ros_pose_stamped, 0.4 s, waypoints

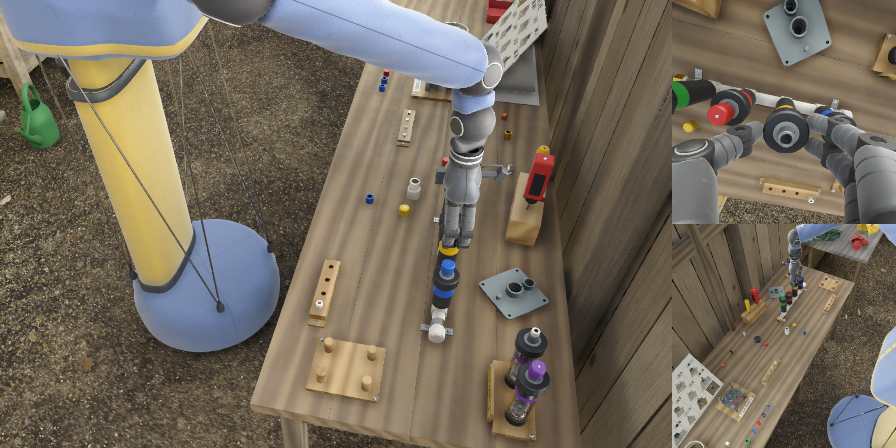R 826 -475 187, 1 0 -100, 11 -99 0, 48, tips 0 -35 177, 15 36 179, -15 35 179. Base. Camera 720 -1337 1019, -11 70 -70, 99 16 0
pose: {position: {x: 0.8263, y: -0.4747, z: 0.1868}, orientation: {x: -0.999, y: -0.054, z: -0.004, w: 0.000}}
gripper: {position: 0.0480}
thumb: {thumb_x: 0.0000, thumb_y: -0.0349, thumb_z: 0.1769}
index: {index_x: 0.0152, index_y: 0.0358, index_z: 0.1786}
middle: {middle_x: -0.0152, middle_y: 0.0354, middle_z: 0.1787}
base: {forward: 0.0000, left: 0.0000, turn_left: 0.000}

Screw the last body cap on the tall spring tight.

pose: {position: {x: 0.8265, y: -0.4748, z: 0.1859}, orientation: {x: -0.946, y: 0.323, z: -0.003, w: 0.002}}
gripper: {position: 0.0304}
thumb: {thumb_x: 0.0000, thumb_y: -0.0238, thumb_z: 0.1738}
index: {index_x: 0.0152, index_y: 0.0252, index_z: 0.1765}
middle: {middle_x: -0.0152, middle_y: 0.0246, middle_z: 0.1766}
